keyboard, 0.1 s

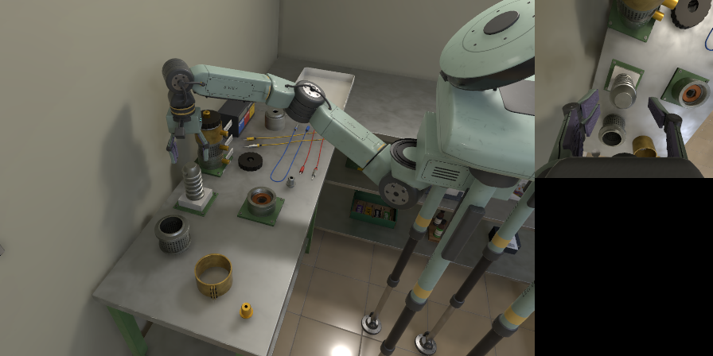R -209 640 817, 0 100 0, 100 0 2, 77. Base. Camera 822, 2 66 75, 100 -3 0

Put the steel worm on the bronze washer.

> a1 f4
